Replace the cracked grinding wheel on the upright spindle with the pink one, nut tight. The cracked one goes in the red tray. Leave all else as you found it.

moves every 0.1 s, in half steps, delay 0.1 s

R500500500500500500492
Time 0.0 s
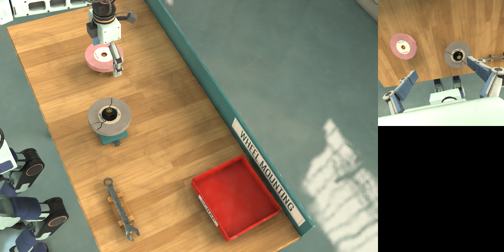C556 R462759477499600499554500416138e384692439

R499504496500510500500
R501510492500528500479
R503518485500546500500
R504524479500560500460
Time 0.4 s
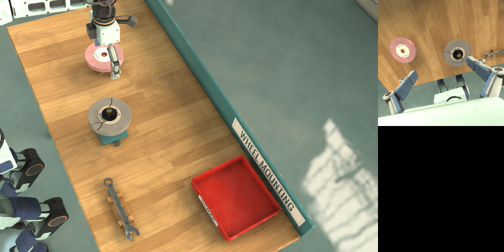C556 R462762475499600499537500407138e383692438

R505530473500576500500
R504534469502588500460
R504536469502594500460
R504536467500598500460
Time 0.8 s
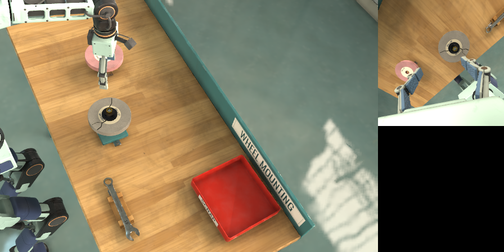C556 R463768470499600500484500401106e382692437

R504536469500598500461
R504534469500598500460
R505530473500596500473
R504528477500594500478
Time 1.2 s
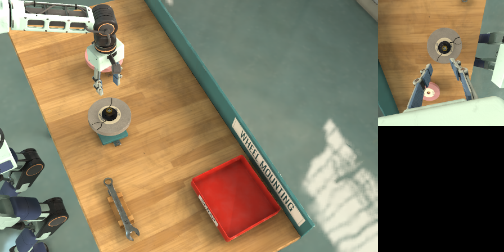C556 R464775463500600500422500438048e382691436

R504530477500584500500
R504532475500566500500
R504538475500548500500
R504546475500532500500
